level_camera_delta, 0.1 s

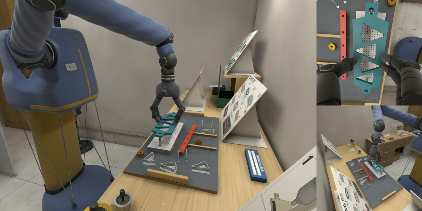R 39 318 781, -1 100 0, -95 -1 32, 63, tips 0 -43 176, 15 42 178, -15 42 178. Base. Camera 428, 0 31 95, 100 2 0

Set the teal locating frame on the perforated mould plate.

R499508500500500500485t500524494i500481496m500481496 B500500500
